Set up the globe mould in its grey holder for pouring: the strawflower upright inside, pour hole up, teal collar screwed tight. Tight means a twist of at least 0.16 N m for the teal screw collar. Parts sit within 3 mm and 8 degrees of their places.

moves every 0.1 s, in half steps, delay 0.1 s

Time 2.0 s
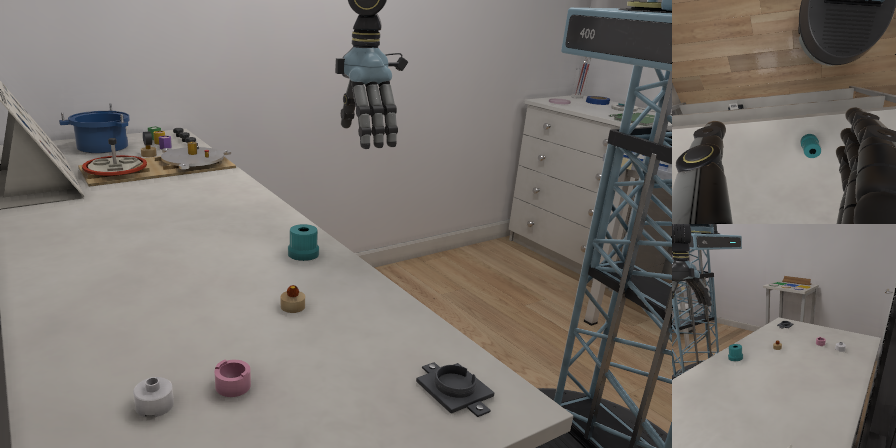C522 R517576570500600500536500407152t500408676i530590678m500590678r470590678e562400562

hold
B505500500
B517500500
B530500499
B533500499
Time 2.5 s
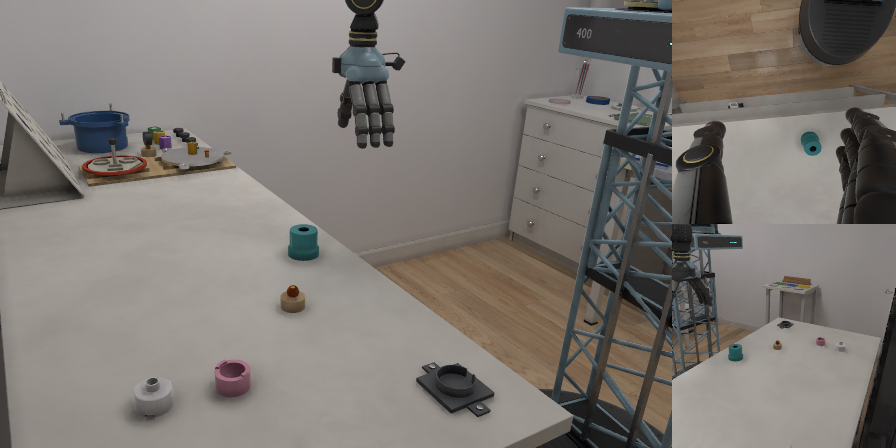C522 R512576568500600500536500407152t500408676i530590678m500590678r470590678e556400560

B525500500
hold
hold
hold
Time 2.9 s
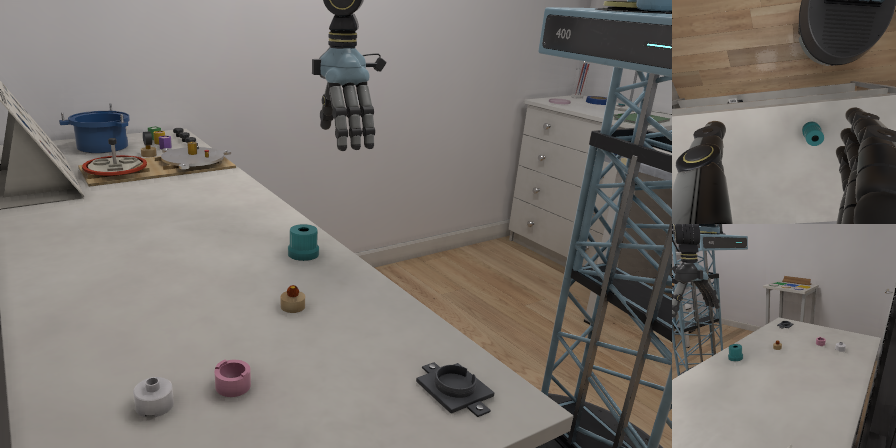C522 R506576566501600500536500407152t500408676i530590678m500590678r470590678e550400557

hold
hold
hold
hold
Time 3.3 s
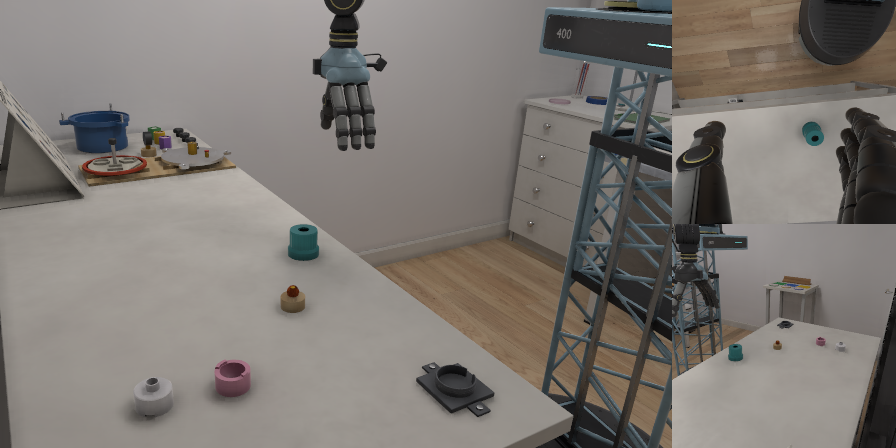C522 R506576566500600500536500407152t500408676i530590678m500590678r470590678e550400558

hold
hold
Ri500504498r500504498
Ri500515493r500515493
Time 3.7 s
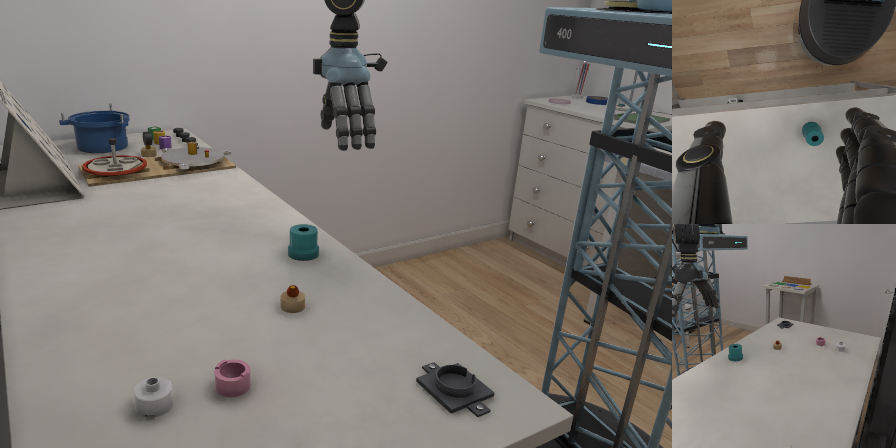C522 R506576566500600500536500407152t500408676i530590678m500590678r470590678e550400558

Ri500524487r500524487
Ri500527483r500527483
Ri500520485r500520485
hold
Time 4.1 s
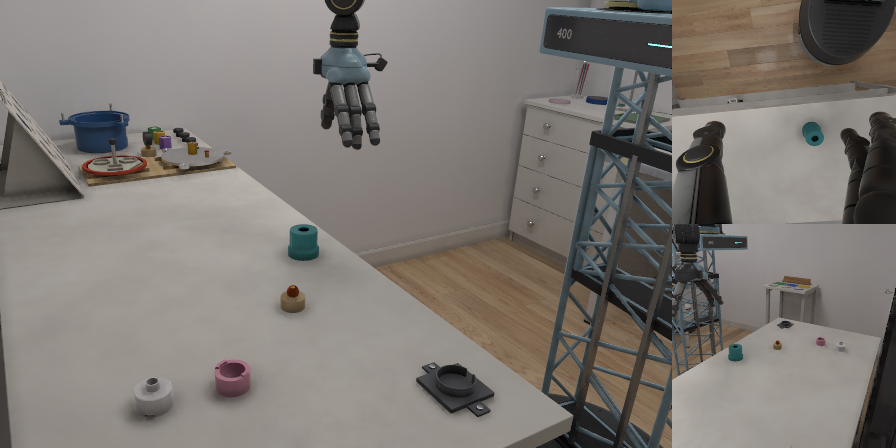C522 R506576566500600500536500407152t500407676i530617663m500590678r470617663e550400558

hold
hold
R495502484t500501500m500499500
R491506463t500504500m500496500
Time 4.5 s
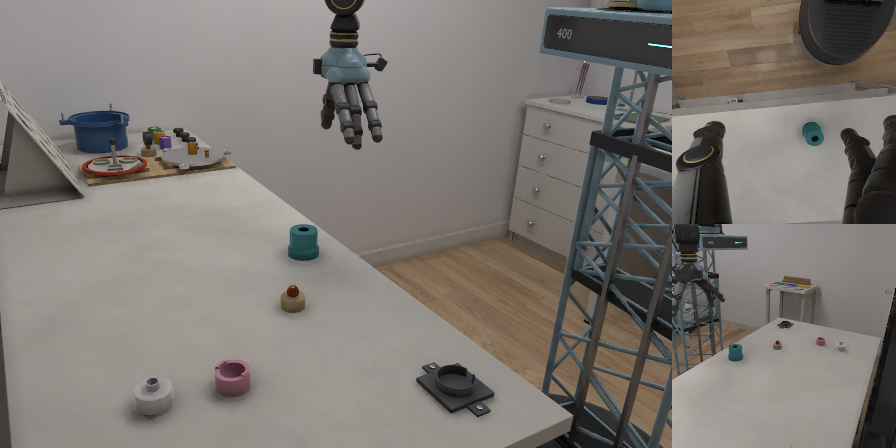C522 R506576566500600500536500407152t500407676i530624657m500590678r470624657e550400558

R483512436t500508500m500493500
R476518416t500510500m500491500
R469522396t500510499m500490499
R465524382t500509499m500490499
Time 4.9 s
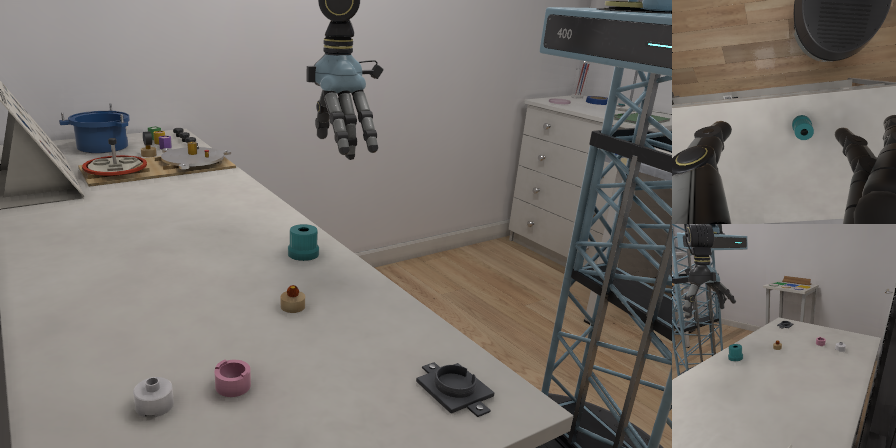C522 R502579552500600500536500407140t500417676i530624657m500580679r470624657e545401550

R465524375t500507500m500490500
R468526374t500506500m500490500
R467526376t500507500m500489500
R467526376t500507500m500489500
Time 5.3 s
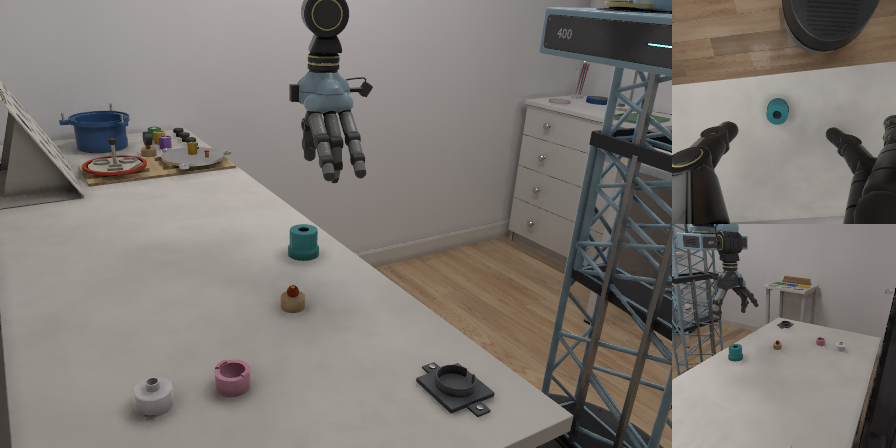C522 R496585526501600500536500407118t500426676i530624657m500567678r470624657e536405531

R465526375t500508500m500489500
R467528376t500508500m500489500
R467528376t500508500m500490500e474534403
R467528376t500509500m500495500e479536403
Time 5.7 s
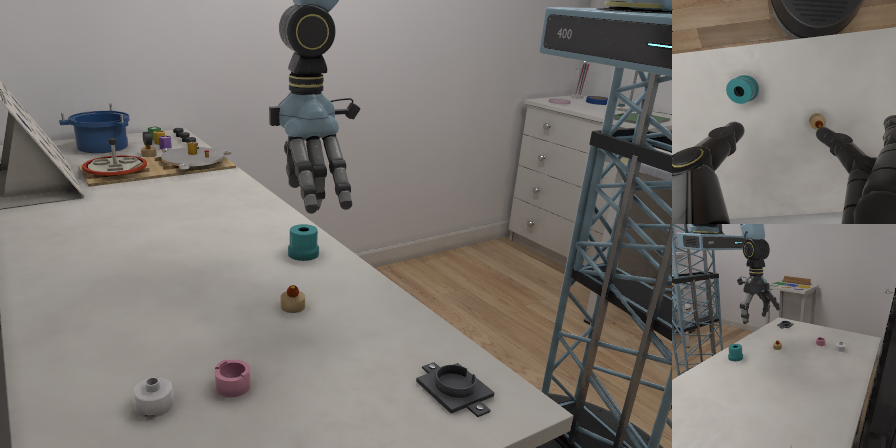C522 R489590501501600500536500407095t500435676i530624657m500553678r470624657e529411512

R467530376t500509499m500496500e483538408
R467530376t500509499e485542412
R466532377t500509500e487544413
R466532377t500503500i500498502m500490499r500498502e491546414
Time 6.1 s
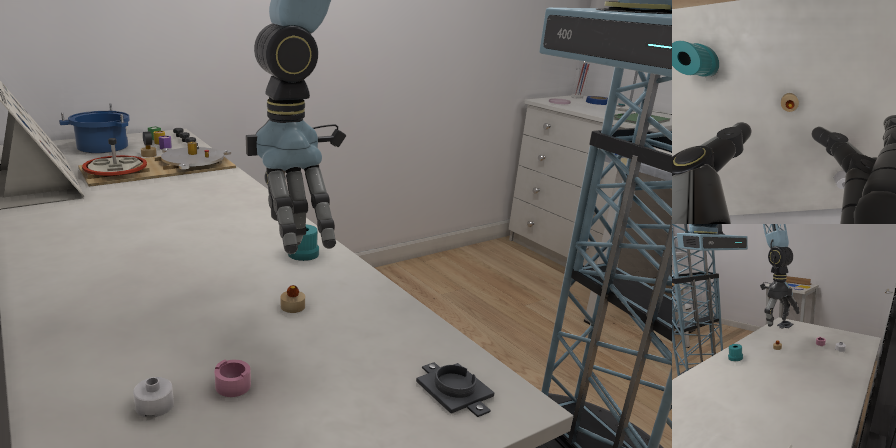C522 R482597475501600501536500407081t500444676i530624657m500549678r470624657e525419493

R466534377499500502500i500501500m500499500r500501500e493550418
R467534378t500503500m500502500e495554419
R467536378t500503500e496558422
R466540380e498562426
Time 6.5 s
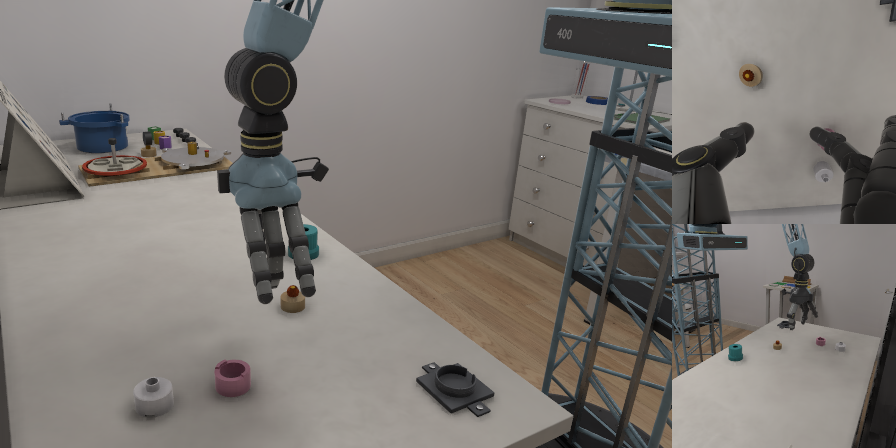C522 R475605447501600501536500407075t500448676i530625656m500547678r470625656e524433471

R468542386e498568430
R470542394e501568436
R476542413e500566447
R482540435e499558461
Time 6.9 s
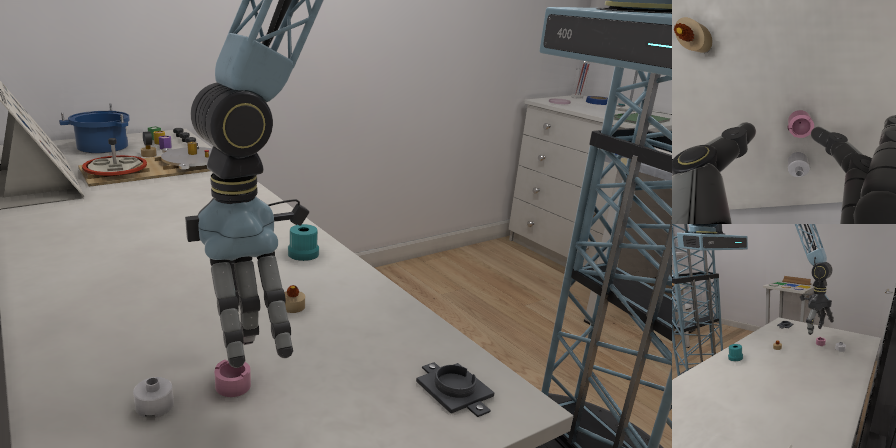C522 R469614425501600501536500407075t500449676i530625656m500548678r470625656e524447458

R488534461e498544476
R495526481
R498514495
hold
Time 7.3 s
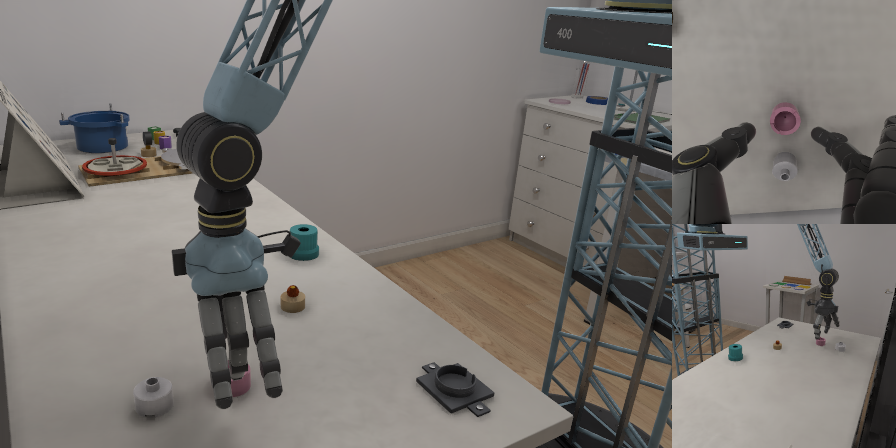C522 R468619419500600501536500407075t500449676i530625656m500548678r470625656e523454454

hold
R500500500
R500502500t500502500m500498500
R503512499t500505500m500495500
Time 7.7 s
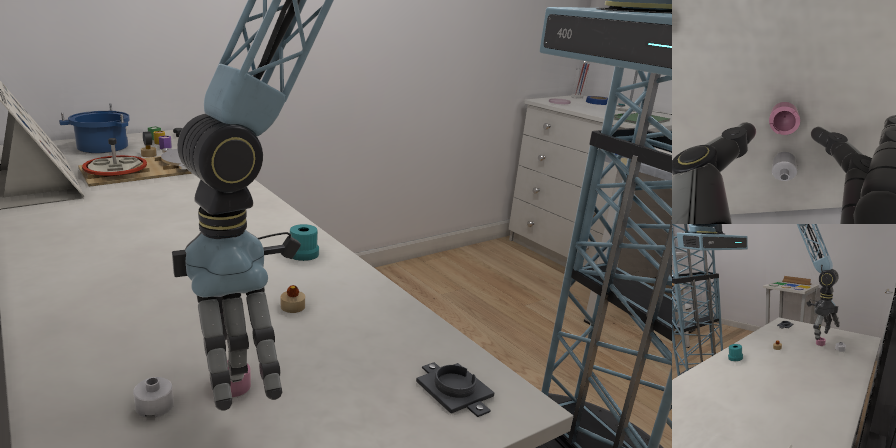C522 R468620419500600500536500407074t500450676i530625656m500548678r470625656e523454454

R506524501
R506532501t500505500m500495500
R503532502t500505500m500495500
R502524501t500505500m500495500
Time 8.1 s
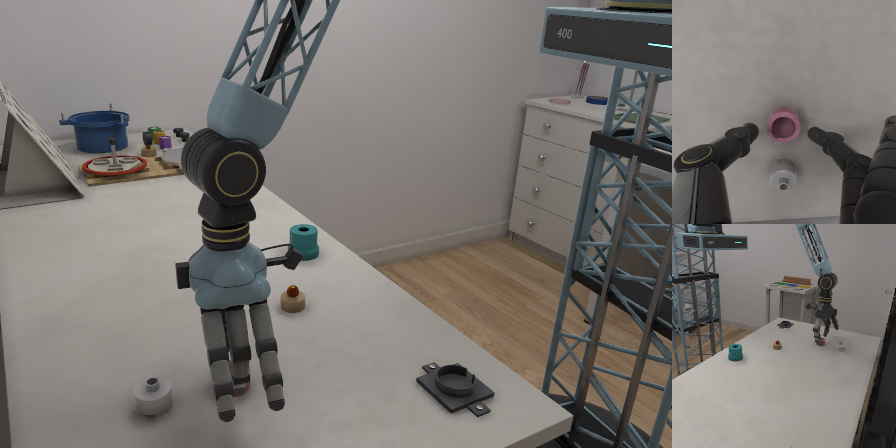C522 R469624419500600500536500407065t500454676i530625656m500542678r470625656e523457454

R502516501t500505500m500495500
R500508500t500505500m500495500
Rt500505500m500495500
Rt500505500m500495500
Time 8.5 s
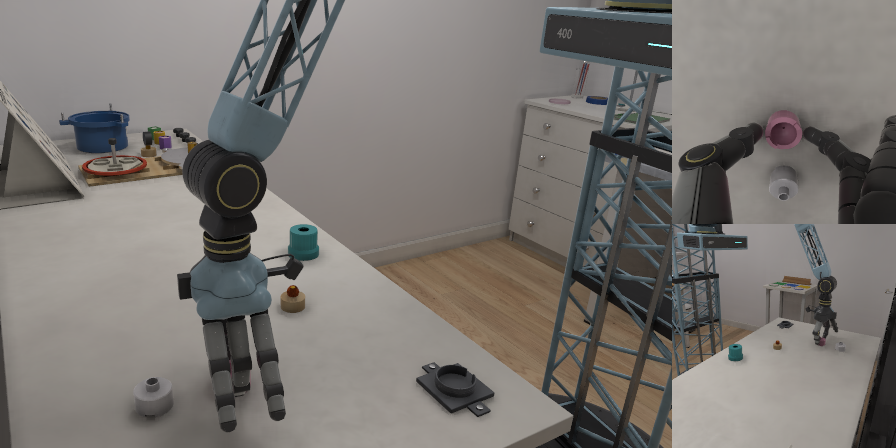C522 R469627419500600500536500407053t500460676i530625656m500536678r470625656e522460453

Rt500505500m500495500
Rt500505500m500495500
Rt500501500i500499501m500498500r500499501
Rt500504499i500498502m500494499r500498502
Rt500507498i500494505m500489497r500494505
Rt500508498i500491507m500488497r500491507
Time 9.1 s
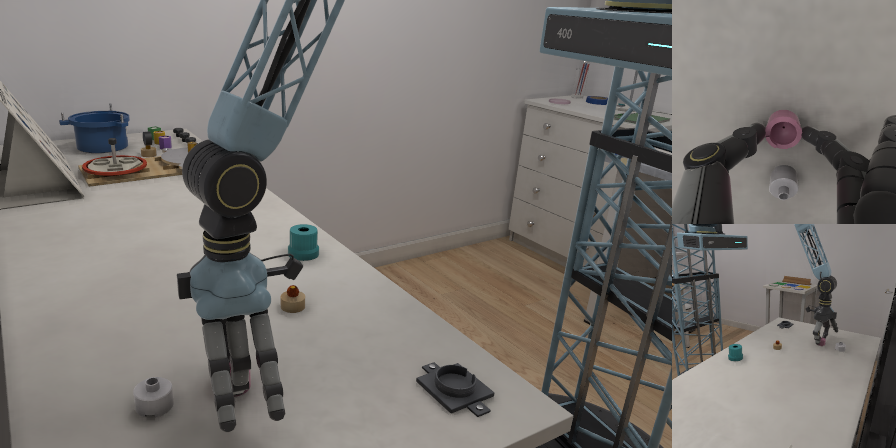C522 R469627419500600500536500407046t500463676i530625657m500533678r470625657e522460453

Rt500509498i500492506m500487497r500492506
R502496501t500508498i500492506m500488497r500492506
R504484500500504500500t500506499i500492505m500490498r500492505
R512468500500510500500i500492505m500491498r500492505
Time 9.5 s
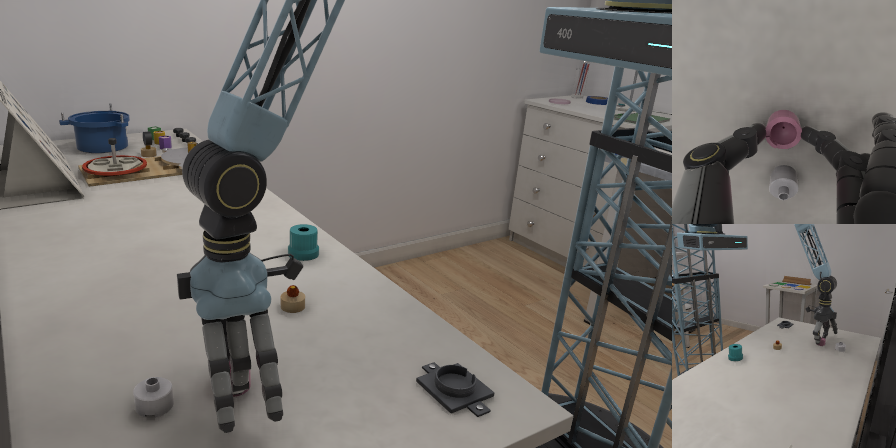C522 R469627419500600500536500407044t500464676i530615665m500532678r470615665e522460453

R537458500500528500500t500505499i500492505m500492498r500492505
R564454500500548500500i500492505m500493498r500492505
R590458500500564500500
R598464500500572500500t500504499i500498501r500498501
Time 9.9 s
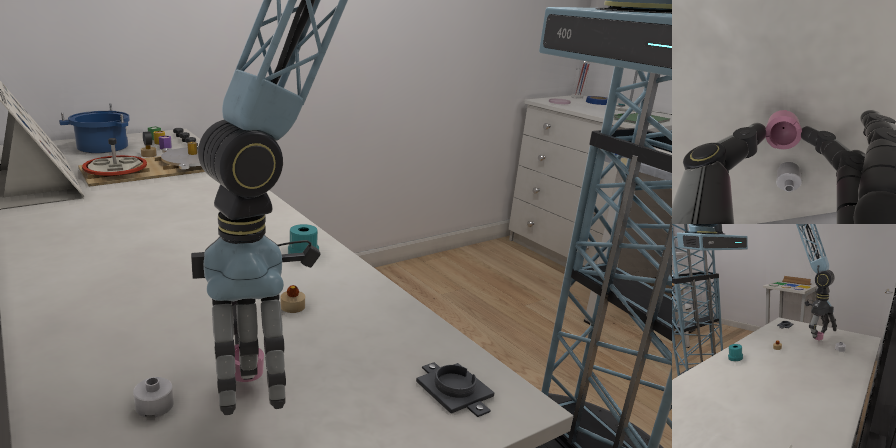C522 R476620419500600500517500402045t500464676i530604671m500533678r470604671e526450450

R603474501501576498500i500501499r500501499
R603478501501576498500i500503498m500494499r500503498
R602482502501576498500i500503498r500503498
R600484501500576500500
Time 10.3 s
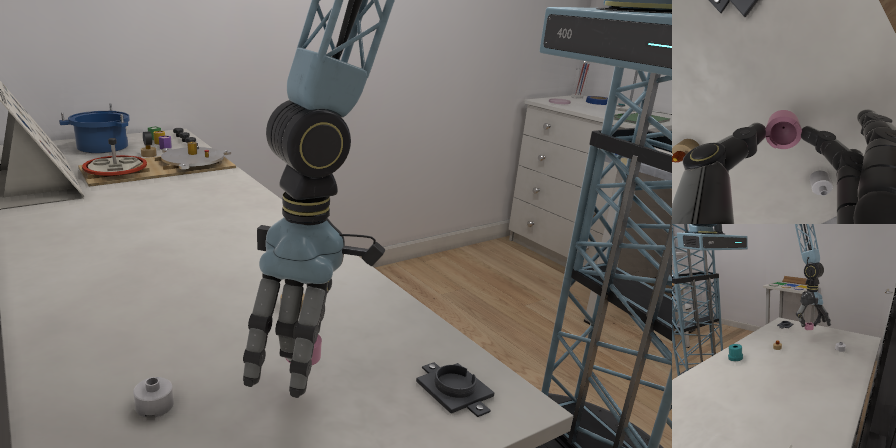C522 R496614420499600500465500406045t500464676i530603672m500533678r470603672e537437441

R600488501501576498500i500502499r500502499
R603492501499576497500i500502499r500502499
R601496500498576499500
R600500501500576500500
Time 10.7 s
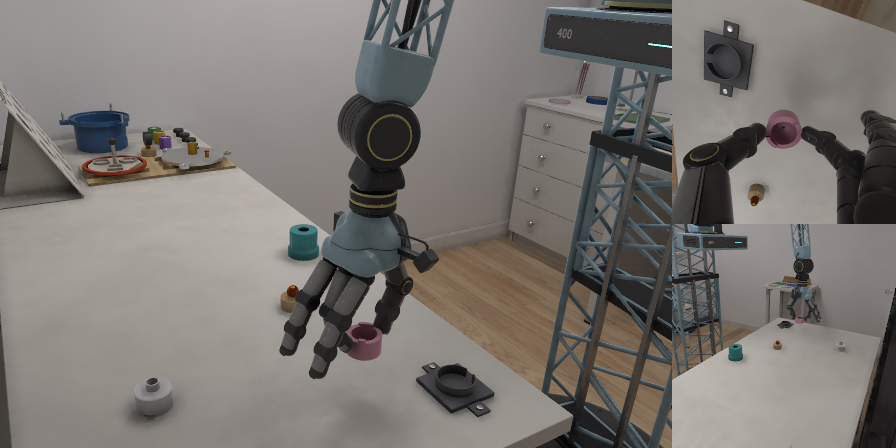C522 R519611420499600500417499445045t500464676i530606670m500533678r470606670e549429432

R600506501501574498500
R599512499501570498500
R585520500501562498500
R565526502500550500500
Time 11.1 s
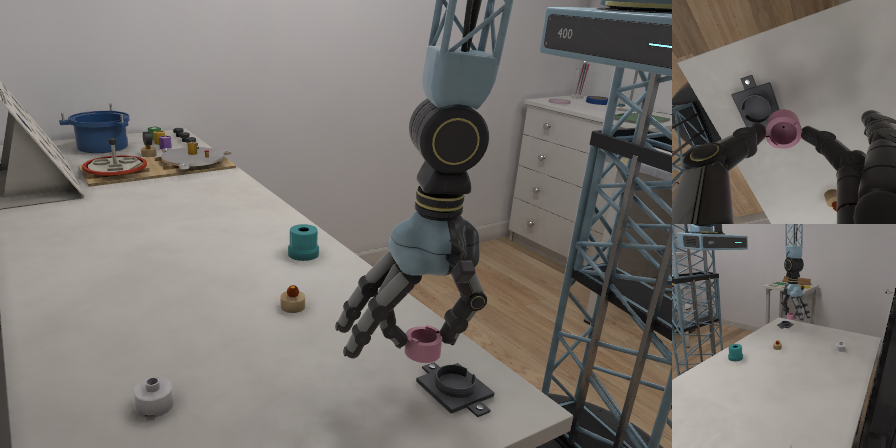C522 R537612421499600500401499488045t500464676i530606670m500533678r470606670e554427428

R540528502498530499500
R520526502498514499500
R507516499
hold
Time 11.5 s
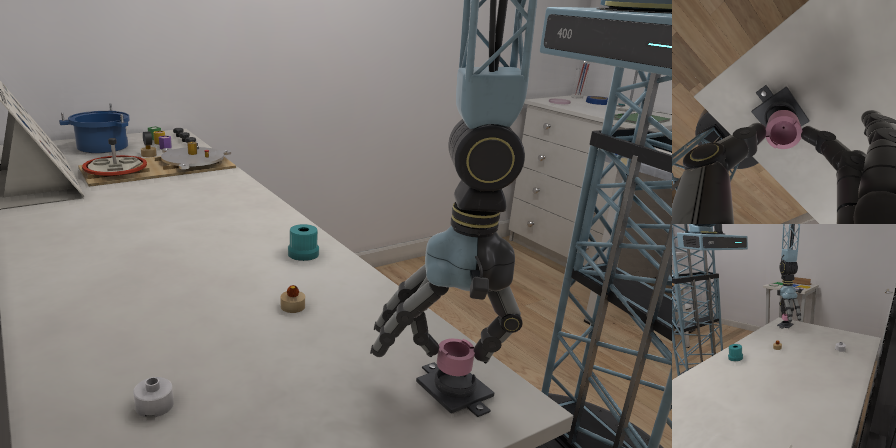C522 R547618421499600501401499514045t500464676i530606670m500533678r470606670e550433429

hold
hold
R502508501503502499500
R503514502505504498500
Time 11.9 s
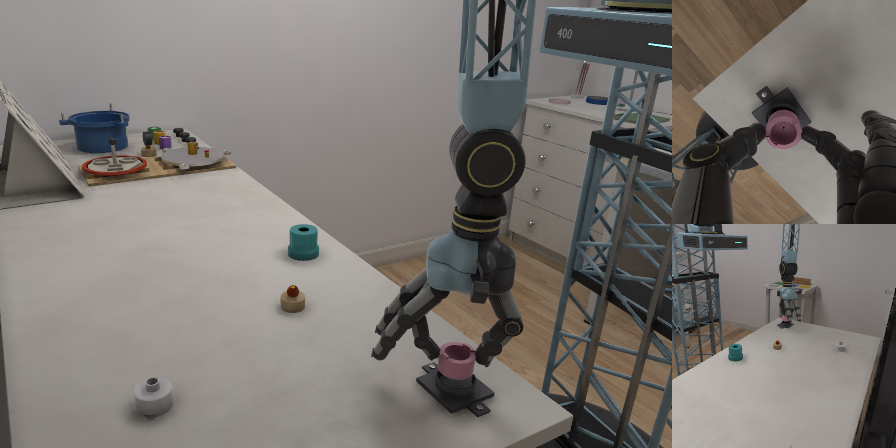C522 R547618421499600500401499514045t500464676i530606670m500533678r470606670e550433429

R503516502
R502512501
R498512503
R500512500
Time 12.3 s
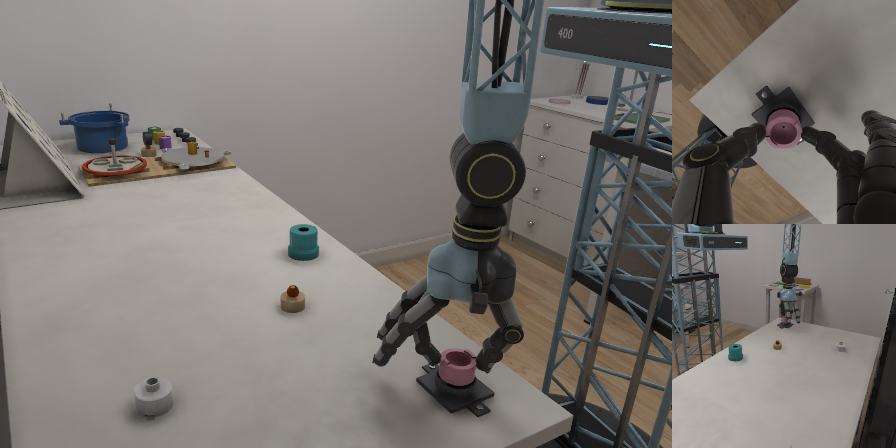C522 R548621421500600503401499516045t500464676i530606670m500533678r470606670e553435425

R501512498
R500512500
R499514502
R499514502
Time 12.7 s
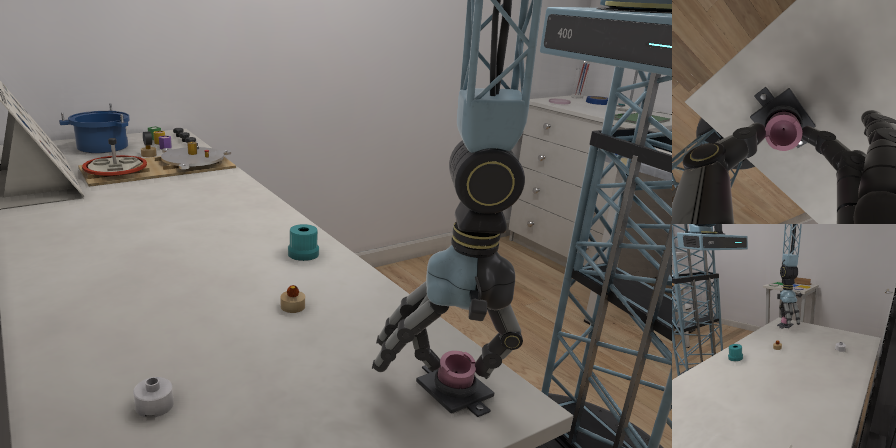C522 R548624421499600503401499516045t500464676i530606670m500532678r470606670e551438425

hold
hold
hold
hold
R500500504496500500500e460500542
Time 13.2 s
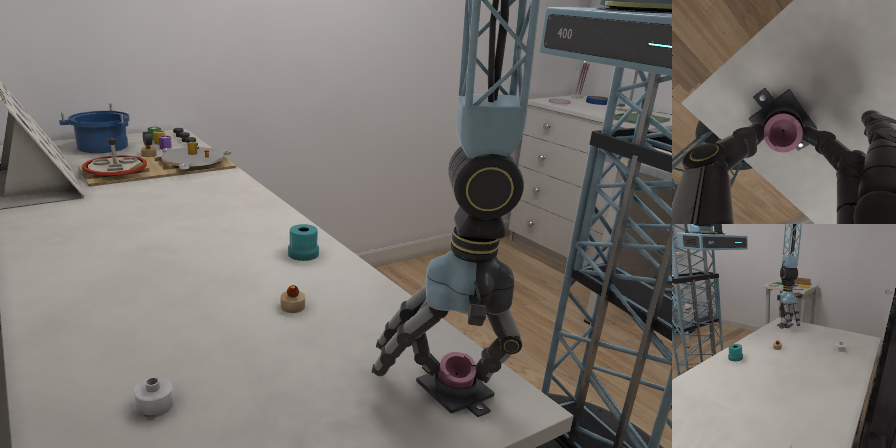C522 R548625421499600503401499516045t500464676i530606670m500532678r470606670e551439425

R498496503490500501500e430500575
R498494508486500501500
R497494505484500500500
R497496505483500502500
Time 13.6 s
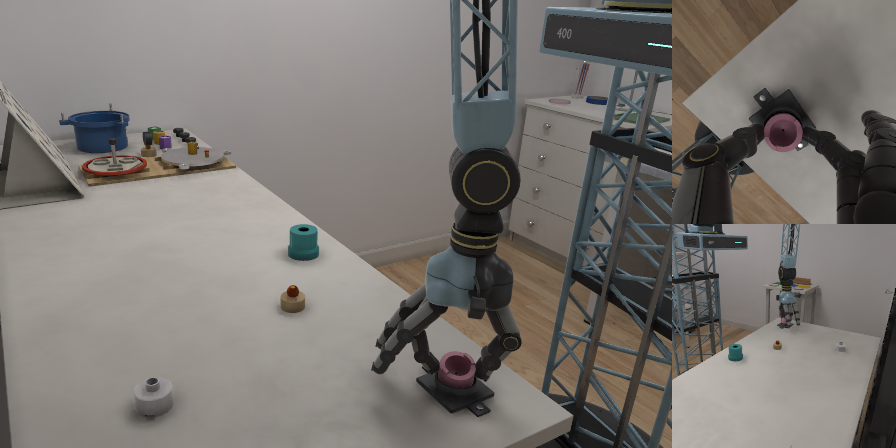C522 R548624421499600497401499516045t500464676i530606670m500532678r470606670e540439436

R497496505483500502500e429522607
R497496505480502503500e432528613
R497496505476502502500e432534620
R499496506474500501500
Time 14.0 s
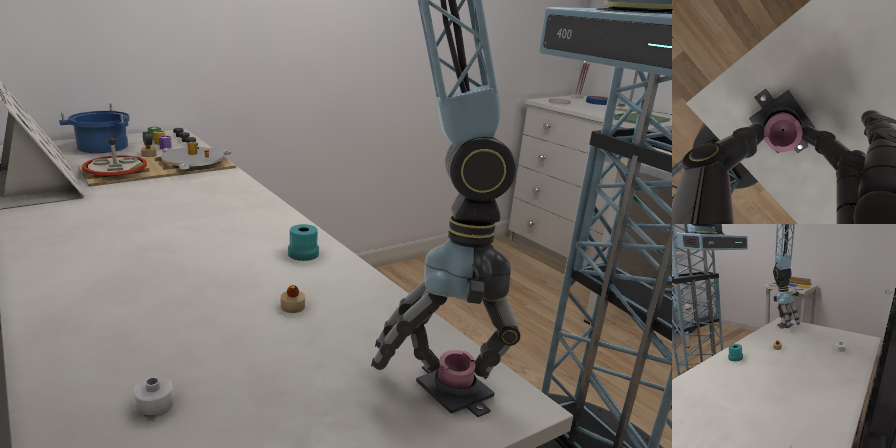C522 R548624422498599486401500516045t500464676i530606670m500532678r470606670e526444456

R499496506474500501500
R499498506477500501500
R498496503486500501500
hold
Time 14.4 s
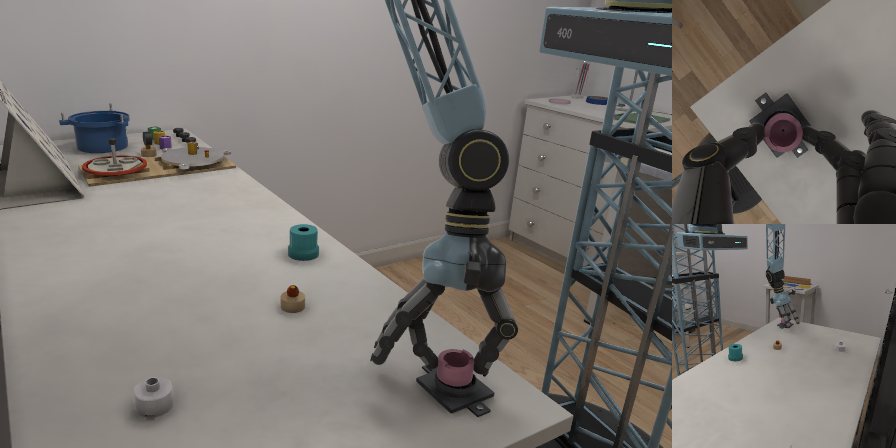C522 R548623422497595470401502516045t500464676i530606670m500532678r470606670e514452480

hold
hold
R503500499499502502500
R505500498503502504500
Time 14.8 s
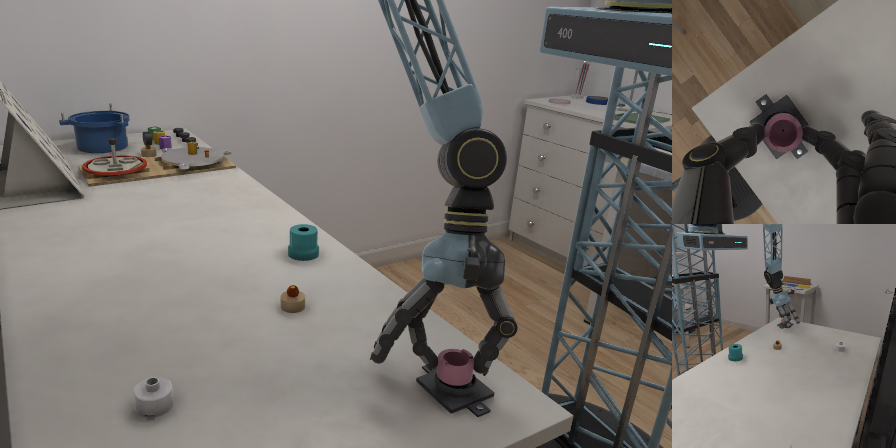C522 R547623422497595468401502516045t500464676i530606670m500532678r470606670e513453483

R506500497
R504500497503500502500
R503502499
hold
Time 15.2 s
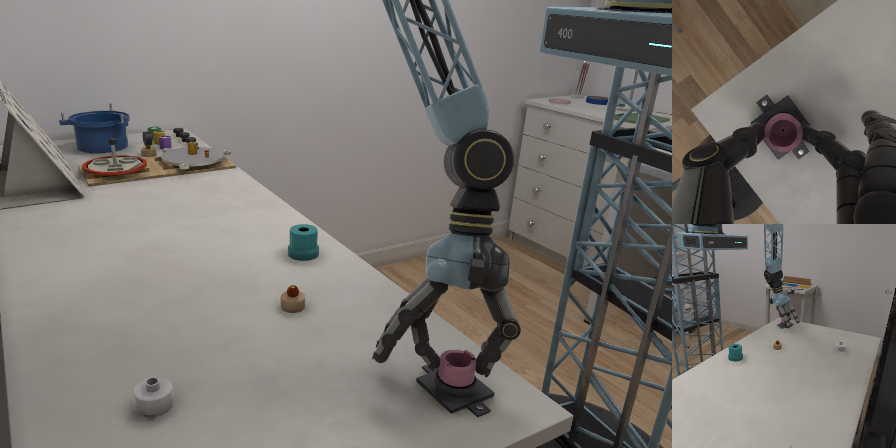C522 R548623422495595469401500516045t500464676i530606670m500532678r470606670e514453480

R500504500
hold
hold
hold
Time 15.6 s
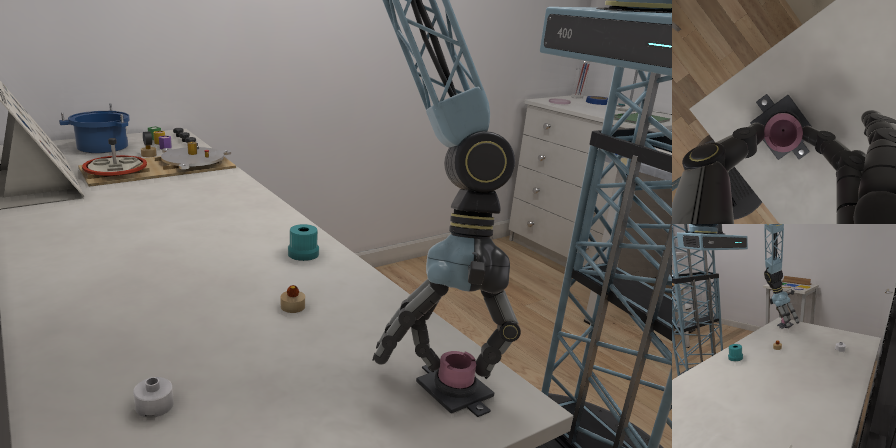C522 R548623422495595470401500516045t500464676i530606670m500532678r470606670e514454480

R501500498
hold
hold
R500502500
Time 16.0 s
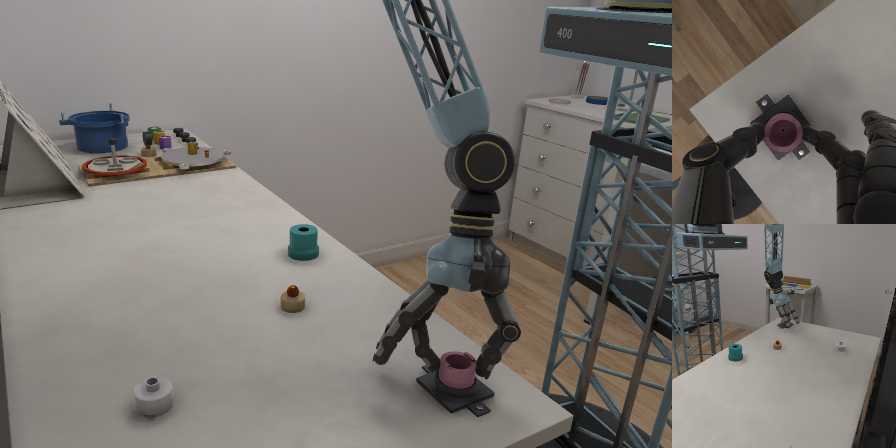C522 R548624422495595470401500516045t500464676i530606670m500532678r470606670e514454479

R500506500
R500508500
R500508500
hold
